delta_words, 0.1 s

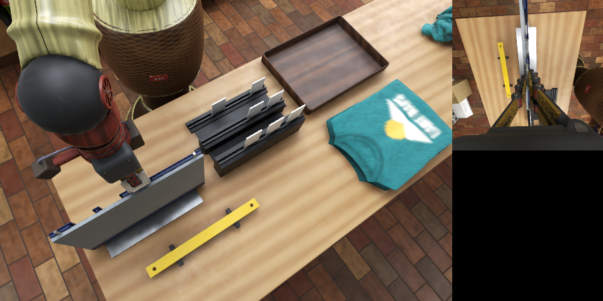R -146 536 166, 0 100 0, -54 0 84, 3. Camera 1627, 5 92 39, 100 -6 0

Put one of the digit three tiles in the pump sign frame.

R down 14 away 1 tipaway 0 close 3
